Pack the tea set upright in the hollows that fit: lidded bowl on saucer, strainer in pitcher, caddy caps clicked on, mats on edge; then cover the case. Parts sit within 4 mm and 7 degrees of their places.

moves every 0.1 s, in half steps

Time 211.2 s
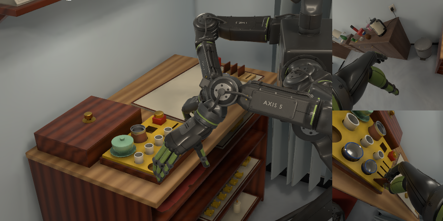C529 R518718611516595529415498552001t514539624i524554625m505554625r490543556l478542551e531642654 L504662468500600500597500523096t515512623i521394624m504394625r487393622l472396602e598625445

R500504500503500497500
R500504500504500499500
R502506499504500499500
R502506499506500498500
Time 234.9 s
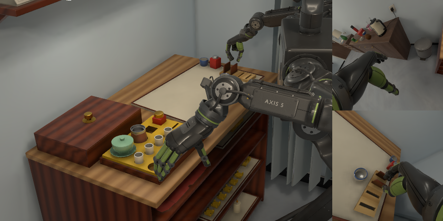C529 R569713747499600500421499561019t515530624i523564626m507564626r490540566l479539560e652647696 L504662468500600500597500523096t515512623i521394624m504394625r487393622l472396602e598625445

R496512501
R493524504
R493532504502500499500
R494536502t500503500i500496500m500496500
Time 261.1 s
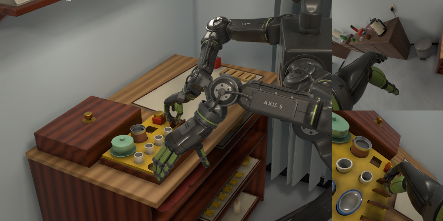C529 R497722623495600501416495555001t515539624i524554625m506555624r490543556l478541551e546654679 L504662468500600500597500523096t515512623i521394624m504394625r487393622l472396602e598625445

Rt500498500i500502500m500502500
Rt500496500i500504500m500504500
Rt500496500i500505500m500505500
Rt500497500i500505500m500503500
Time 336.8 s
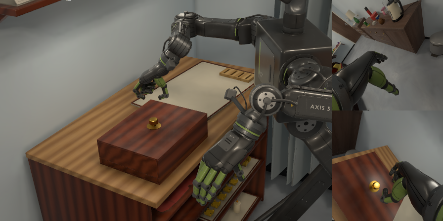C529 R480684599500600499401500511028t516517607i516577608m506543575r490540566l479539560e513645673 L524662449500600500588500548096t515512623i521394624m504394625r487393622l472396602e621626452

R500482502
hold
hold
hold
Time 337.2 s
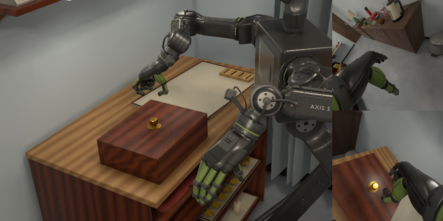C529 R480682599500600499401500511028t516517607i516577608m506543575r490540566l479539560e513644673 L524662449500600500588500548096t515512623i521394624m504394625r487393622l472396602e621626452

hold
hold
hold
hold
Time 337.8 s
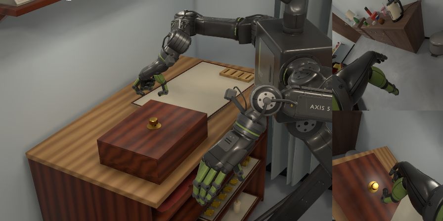C529 R480682599500600499401500511028t516517607i516577608m506543575r490540566l479539560e513644673 L524662449500600500588500548096t515512623i521394624m504394625r487393622l472396602e621626452

done
